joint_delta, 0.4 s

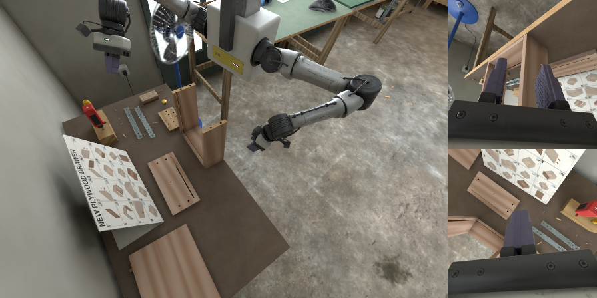R joints 130 25 -113 87 -74 53 33, 622 -58 1239, 56 31 -77, 48 -87 0, 0. L joints 26 100 -35 128 110 -59 -45, 353 395 973, 15 -39 -91, 94 34 0, 41. Torso joints 283. Base. Camera 824 602 1700, -42 -33 -85, -67 74 5

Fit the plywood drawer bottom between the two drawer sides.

R500500500500500500500501 L524301563374394336523553 B500500500
